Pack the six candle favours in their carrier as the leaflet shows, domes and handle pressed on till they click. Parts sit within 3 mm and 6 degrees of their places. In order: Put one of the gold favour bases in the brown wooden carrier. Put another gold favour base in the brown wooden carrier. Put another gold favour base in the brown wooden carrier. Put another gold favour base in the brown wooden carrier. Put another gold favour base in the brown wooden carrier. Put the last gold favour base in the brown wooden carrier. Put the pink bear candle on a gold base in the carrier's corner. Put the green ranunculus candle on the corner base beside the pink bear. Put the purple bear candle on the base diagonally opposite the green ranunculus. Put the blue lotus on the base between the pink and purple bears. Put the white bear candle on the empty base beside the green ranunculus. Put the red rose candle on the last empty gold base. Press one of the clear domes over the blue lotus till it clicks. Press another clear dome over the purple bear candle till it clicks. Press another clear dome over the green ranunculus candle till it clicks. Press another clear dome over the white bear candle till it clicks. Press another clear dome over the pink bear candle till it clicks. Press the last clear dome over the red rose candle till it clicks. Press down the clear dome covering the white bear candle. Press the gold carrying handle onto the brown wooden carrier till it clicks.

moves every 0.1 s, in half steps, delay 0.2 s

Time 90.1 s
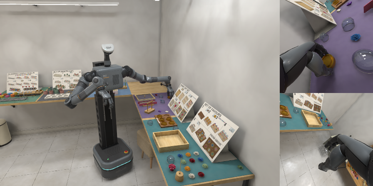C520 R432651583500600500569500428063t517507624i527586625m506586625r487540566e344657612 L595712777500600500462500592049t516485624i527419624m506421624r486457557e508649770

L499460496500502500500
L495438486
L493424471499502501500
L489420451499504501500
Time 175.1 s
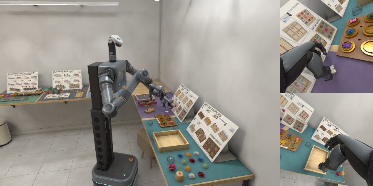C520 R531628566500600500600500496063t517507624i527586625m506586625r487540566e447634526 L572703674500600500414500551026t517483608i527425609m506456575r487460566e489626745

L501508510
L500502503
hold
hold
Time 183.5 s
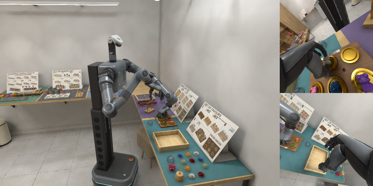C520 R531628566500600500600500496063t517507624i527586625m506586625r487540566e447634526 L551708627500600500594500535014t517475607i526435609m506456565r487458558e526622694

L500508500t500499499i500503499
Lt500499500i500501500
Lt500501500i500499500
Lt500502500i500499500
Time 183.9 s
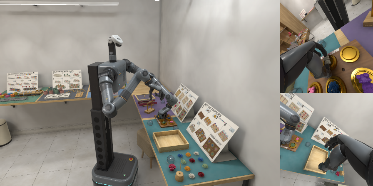C520 R531628566500600500600500496063t517507624i527586625m506586625r487540566e447634526 L551710627500600500594500535014t517475607i526434609m506456565r487458558e526623693

Lt500503500i500498500
Lt500503500i500498500
Lt500504500i500496500
Lt500502500
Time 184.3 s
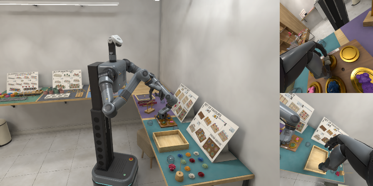C520 R531628566500600500600500496063t517507624i527586625m506586625r487540566e447634526 L551710627500600500594500535017t517478607i526432609m506456565r487458558e526623693

hold
Li500498500m500500503r500501503
Lm500500506r500501505
Lm500501507r500501506
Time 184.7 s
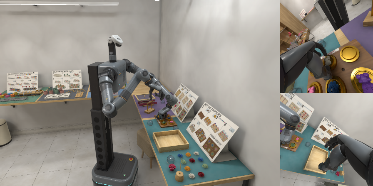C520 R531628566500600500600500496063t517507624i527586625m506586625r487540566e447634526 L551710627500600500594500535022t517480607i526429609m506456565r487458558e526623693

Lm500500506r500501505
Lm500500504
Lr500500502
hold
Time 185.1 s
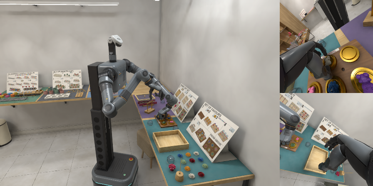C520 R531628566500600500600500496063t517507624i527586625m506586625r487540566e447634526 L551710627500600500594500535022t517480607i526428609m506457573r487460565e526623693

Lr500500501e490518501
L499500501e479538503
Le472544501
L500502503e469544495
Le468544491
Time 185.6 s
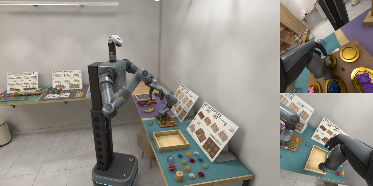C520 R531628566500600500600500496063t517507624i527586625m506586625r487540566e447634526 L550710627500600500594500535022t517480607i526428609m506456574r487460566e523627693

L499502501e468542488
L499502501t501500500e468538483
L499502501e477528483
L499502501
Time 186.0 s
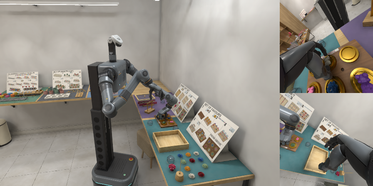C520 R531628566500600500600500496063t517507624i527586625m506586625r487540566e447634526 L551710627500600499594500535022t517480607i526428609m506456574r487460566e516636692

hold
Lt500500501
L500502500501500501500
R501500499t500499500i500501500m500501500 L500500500
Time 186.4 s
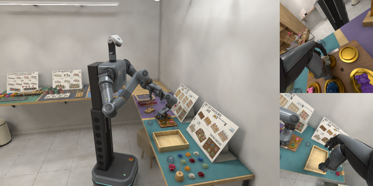C520 R531628566500600500600500496063t517507624i527586625m506586625r487540566e447634526 L551710627501600499594500535022t517480607i526428609m506456574r487460566e513640690

R504508486500498500500 L499490501
R507520469500496500500 L500478506500496500500
R511532450500496500500 L502474520500486500500
R514542437500494500500 L502480536500476500500
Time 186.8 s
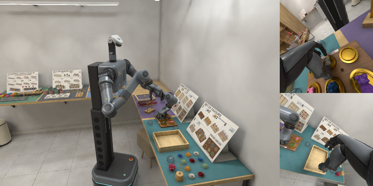C520 R532630564500600500600500497064t517507624i527587625m506587625r487540566e446634526 L550709627500600500594500535022t517480608i526428609m506456574r487460566e513639690

R517550429500492500500 L501488550500468500500
R520554423500490500500 L502490557500464500500
R520556420500490500500 L502494560500464500500
R519556419501492499500 L502496557500464500500
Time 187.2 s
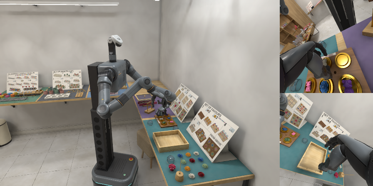C520 R535639549500600500600500502064t517506624i527587625m506587625r487540566e437636526 L551705636500600500585500553022t517480608i526428609m506456574r487460566e510641701

R519558419500492497500 L501496558500464500500
R519558419499492499500 L501496558500464500500
R519560422499492499500 L501496558500464500500
R519560422500492500500 L502496560500464500500
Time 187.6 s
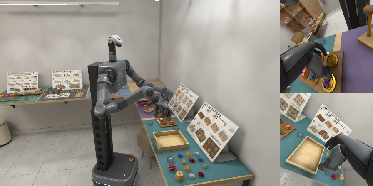C520 R540652532500600500600500509064t517506624i527587625m506587625r487540566e433636526 L551704648501600500567500574022t517480608i526428609m506456574r487460566e502643715

R517562423500492500500 L502498560500462500500
R519562425499492499500 L502498557500464500500
R517564426499492499500 L501498558500464500500
R518566427499492499500 L501498558501464501500
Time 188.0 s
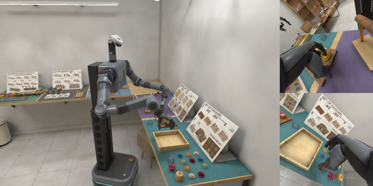C520 R544666515500600501599500516064t517506624i527587625m506587625r487540566e434635525 L551703661500600500544500590022t517480608i526428609m506456574r487460566e492644726

R517570432499492499500 L501498558501464501500
R517572434500492500500 L501498558500464500500
R515574444500492500500 L501500558500464500500
R511570455499492499500 L501500558500464500500
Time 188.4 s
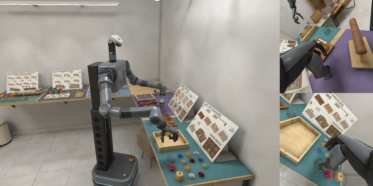C520 R547681499500600501598500522064t517506624i527587625m506587625r487540566e442634525 L552702673500600500517500599022t517480608i526428609m506456574r487460566e482643734

R506560471497494500500 L501498558500464500500
R504546486497496500500 L501498558500464500500
R500526494 L499498559501464499500
L499500559501464499500
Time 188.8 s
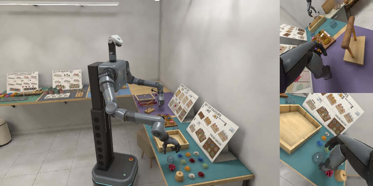C520 R550696491500600500596500527064t517506624i527587625m506587625r487540566e452633527 L552702686499600500489500599022t517480608i526428609m506456574r487460566e471641740

R500500500500500500500 L501500558500464500500
R500500500 L501500558500464500500
L501500558500464500500
L500500557501464499500
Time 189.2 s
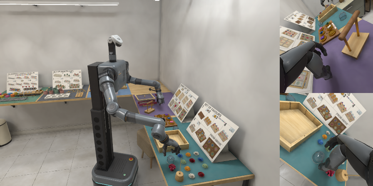C520 R550698490500600500596500528064t517506624i527587625m506587625r487540566e454633528 L552702699500600500463500593022t517480608i526428609m506456574r487460566e462640743

L500500557501464499500
L500498557500464500500
L501498558500464500500
L501500558501464499500
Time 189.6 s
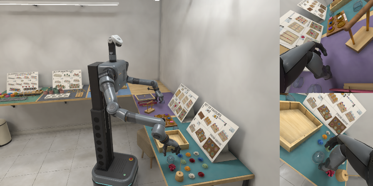C520 R550698490500600500596500528064t517506624i527587625m506587625r487540566e454633528 L552702711500600500438500579022t517480608i526428609m506456574r487460566e454639743

L500502557501464499500
L500500557500462500500
L501500558501462501500
L501500558501464499500
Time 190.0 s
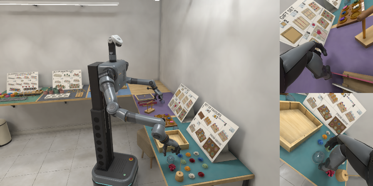C520 R550698490500600500596500528064t517506624i527587625m506587625r487540566e454633528 L552702724500600500419500559022t517480608i526428609m506456574r487460566e447639742

L501500558501464499500
L500502557500464500500
L500500557500464500500
L501500558503464500500
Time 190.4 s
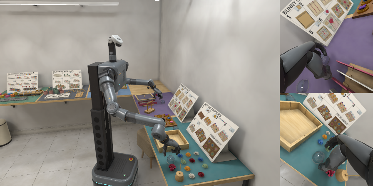C520 R550698490500600500596500528064t517506624i527587625m506587625r487540566e454633528 L553702737500600500406500534022t517480608i526428609m506456574r487460566e443641740

L500500557503464500500
L501500555500464500500e501520477
L500502557500464500500
L501502558501462499500
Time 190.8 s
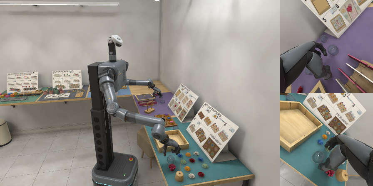C520 R550698490500600500596500528064t517506624i527587625m506587625r487540566e454633528 L553702749500600500400500507022t517480608i526428609m506456574r487460566e442643737

L501502558501464499500
L501502555500464500500
L500500557501464501500
L500500557501464501500
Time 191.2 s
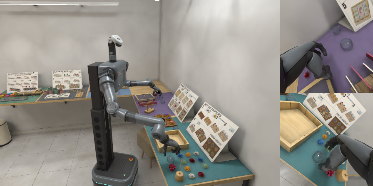C520 R550698490500600500596500528064t517506624i527587625m506587625r487540566e454634528 L553702762500600499402500479022t517480608i526428609m506456574r487460566e444647733

L501502555501464499500
L501502555501462499500
L501502555501462501500
L500502557501464501500
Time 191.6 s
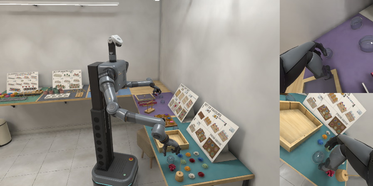C520 R550698490500600500596500528064t517506624i527587625m506587625r487540566e454634528 L554702774500600499412500453022t517480608i526428609m506456574r487460566e448650730

L501502555501464499500
L501504555501464499500
L501504555501464501500
L501504555501464501500
